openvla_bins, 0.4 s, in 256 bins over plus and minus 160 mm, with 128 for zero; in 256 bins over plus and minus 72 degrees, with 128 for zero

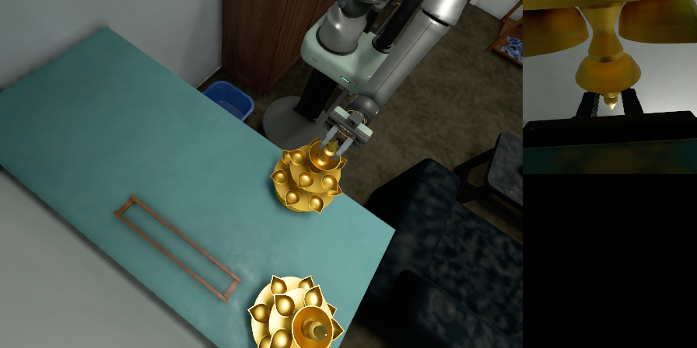R 162 -58 635, -58 59 -56, 77 63 -13, 29. Camera 808, 15 -38 -91

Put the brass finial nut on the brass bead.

128 129 128 128 128 128 112
